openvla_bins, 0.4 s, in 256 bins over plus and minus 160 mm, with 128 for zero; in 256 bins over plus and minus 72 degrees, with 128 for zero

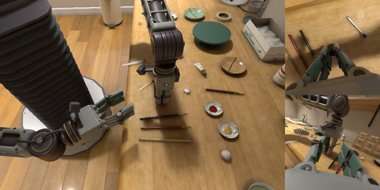R -58 28 535, 83 -46 31, 55 66 -51, 50. L 70 6 650, 3 60 80, -8 -80 60, 17. Camera 562, -3 -59 -80

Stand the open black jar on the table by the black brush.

128 128 128 128 128 128 115 128 128 128 129 128 128 102
